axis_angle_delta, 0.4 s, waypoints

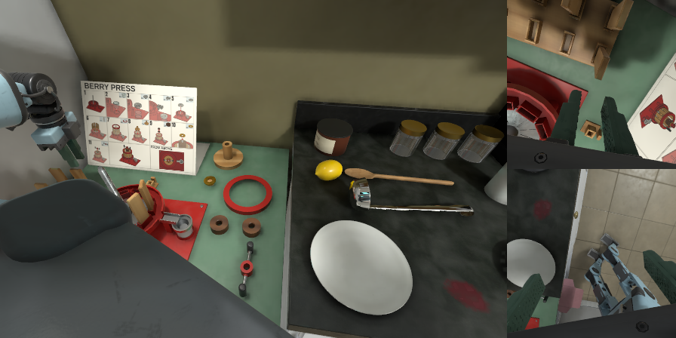R 349 -276 1261, 0 0 -100, -64 -76 -1, 110. L 286 752 967, -1 0 -100, 80 60 -1, 24. Base. Head 33 43. Camera 124 45 1414, 61 40 -68, 54 -84 0

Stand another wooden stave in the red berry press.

right position: 0.0 0.0 0.0; rotation: -0.07 -1.00 0.00 0.7
left position: -1.0 2.7 -1.6; rotation: 0.03 -0.02 -1.00 6.9
base: 0.0 0.0 0.0
